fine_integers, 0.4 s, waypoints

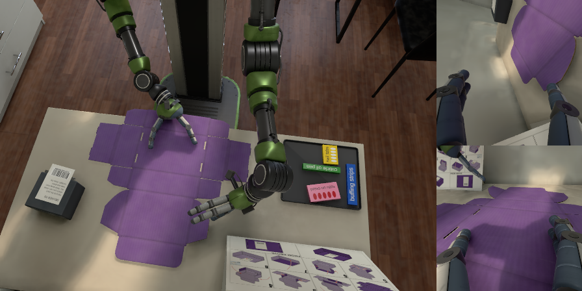R 456 7 16, 94 23 -23, 25 -97 7, 126, tips 0 -76 145, 12 74 147, -12 74 146. L 714 160 135, 45 -80 -40, -20 35 -92, 126, tips 0 75 146, 12 -74 147, -12 -74 147. Base. Camera 879 194 1034, -39 -3 -92, -12 99 2
45630,694,1631,-23605,-3637,-18754,12610,0,-7553,14510,1151,7369,14672,-1152,7417,14615,71413,15981,13536,-6142,23378,-15288,12610,0,7460,14615,1152,-7408,14653,-1151,-7408,14653,0,0,0

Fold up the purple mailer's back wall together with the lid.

45289,606,281,-23795,-3910,-18480,12610,0,-8156,14222,1152,7360,14675,-1151,6591,14879,70224,16701,8200,-5910,23951,-15021,12610,0,7406,14628,1151,-7410,14652,-1152,-7410,14652,-9,-1,-5
